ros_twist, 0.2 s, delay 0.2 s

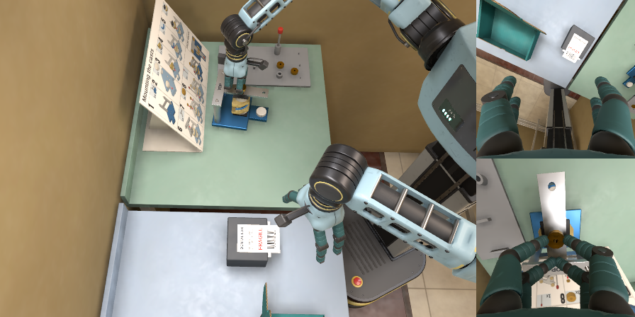R 419 -506 143, -1 0 -100, 61 79 0, 18, tips 18 -17 130, 19 18 131, -19 5 126, -19 -5 127. L 519 32 386, 0 0 -100, 0 -100 0, 112, tips 19 66 131, 19 -66 131, -19 -66 131, -19 66 131. Camera 774 197 1139, -22 -42 -88, -90 43 2

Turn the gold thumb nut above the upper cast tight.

right_twist: {linear: {x: -0.016, y: -0.004, z: 0.000}, angular: {x: 0.04, y: 0.00, z: -0.79}}
right_gripper: {position: 0.003}
right_thumb: {thumb_x: 0.000, thumb_y: 0.000, thumb_z: 0.000}
right_index: {index_x: 0.000, index_y: 0.000, index_z: 0.000}
right_middle: {middle_x: 0.000, middle_y: 0.000, middle_z: 0.000}
right_ring: {ring_x: 0.000, ring_y: 0.000, ring_z: 0.000}
left_twist: {linear: {x: 0.000, y: 0.000, z: 0.000}, angular: {x: 0.00, y: 0.00, z: 0.00}}
left_gripper: {position: 0.112}
left_thumb: {thumb_x: 0.000, thumb_y: 0.000, thumb_z: 0.000}
left_index: {index_x: 0.000, index_y: 0.000, index_z: 0.000}
left_middle: {middle_x: 0.000, middle_y: 0.000, middle_z: 0.000}
left_ring: {ring_x: 0.000, ring_y: 0.000, ring_z: 0.000}
